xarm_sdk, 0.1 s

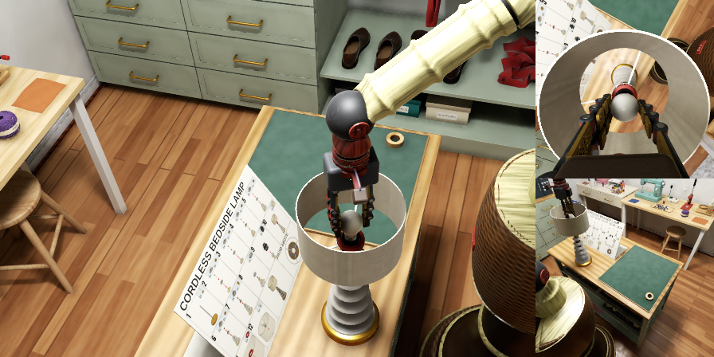R 477 243 397, -1 1 -100, -93 -36 1, 45. Base. Camera 385 994 1383, 21 -63 -75, -97 -21 -9
arm.set_servo_cartesian([477.4, 243.4, 396.5, 179.7, 0.4, -68.7])
arm.set_gripper_position(292)
base.move(0.0, 0.0, 0.0)

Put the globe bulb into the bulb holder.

arm.set_servo_cartesian([478.1, 243.4, 394.9, 179.9, -0.1, -100.2])
arm.set_gripper_position(279)
